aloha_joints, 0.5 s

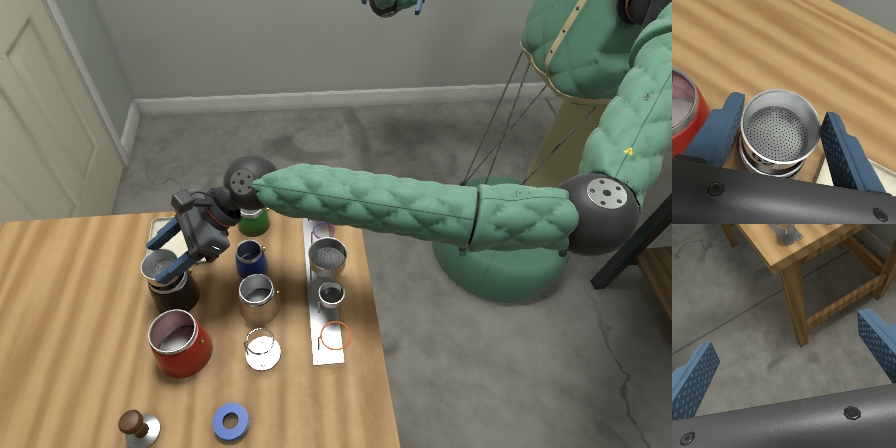R joints 47 30 -33 138 -116 87 14, 592 -5 278, 37 69 -61, 89 -45 3, 110. L joints 78 48 -81 72 -144 47 60, 1101 498 123, 81 22 -54, 26 -96 1, 61. Torso joints 623. Camera 903 950 757, -13 -60 -79, -98 18 3
[1.360, 0.837, -1.421, 1.262, -2.514, 0.819, 1.043, 0.55, 0.828, 0.524, -0.578, 2.404, -2.019, 1.517, 0.243, 1.00, 0.623]

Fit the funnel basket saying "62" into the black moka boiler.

[1.327, 0.829, -1.416, 1.249, -2.546, 0.796, 1.066, 0.52, 0.828, 0.524, -0.578, 2.405, -2.019, 1.517, 0.243, 1.00, 0.623]
